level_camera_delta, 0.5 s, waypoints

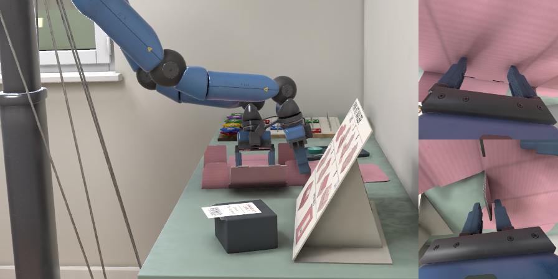R 242 463 1834, 24 97 0, 1 0 100, 27. L 115 498 1914, 0 91 -42, 100 0 -1, 83. Base. Camera 517, -1 20 98, 100 4 0

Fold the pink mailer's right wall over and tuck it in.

R503508501500500500487 L498510498499499500501 B500500500
